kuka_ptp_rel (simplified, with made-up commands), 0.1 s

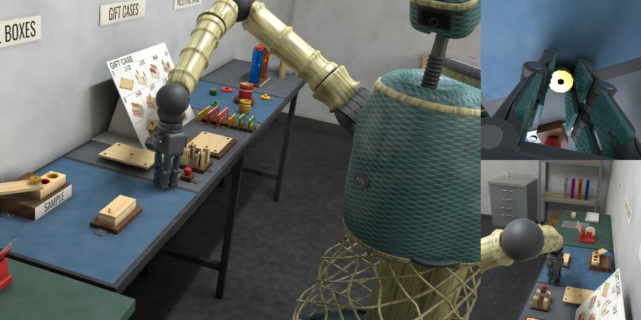R joints 133 42 37 114 113 62 38, 678 -242 824, 0 0 -100, 23 -97 0, 21. Torso joints 469. Base. Camera 1142 1048 1485, -43 -81 -39, -90 42 14

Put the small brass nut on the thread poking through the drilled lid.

PTP_REL {A1 0.14, A2 0.08, A3 1.13, A4 -0.67, A5 0.65, A6 1.38, A7 -4.31}
GRIP(12.4)
